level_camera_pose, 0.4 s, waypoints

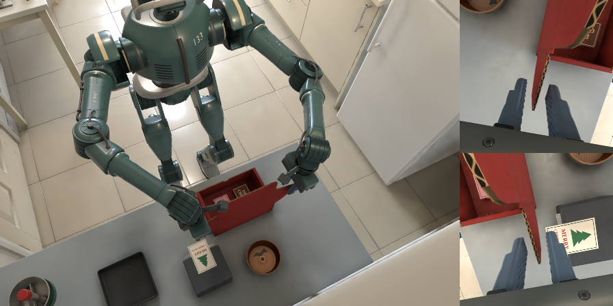R -58 1031 307, 18 98 8, 43 0 -90, 24. L 197 1031 429, -18 98 -9, -42 0 91, 24. Base. Camera 1217, 2 88 47, 100 -2 0
R485758327518598508543500410024 L549758357482598491458500591024 B500500500

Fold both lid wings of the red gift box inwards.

R486761327518598508543499410024 L549761357
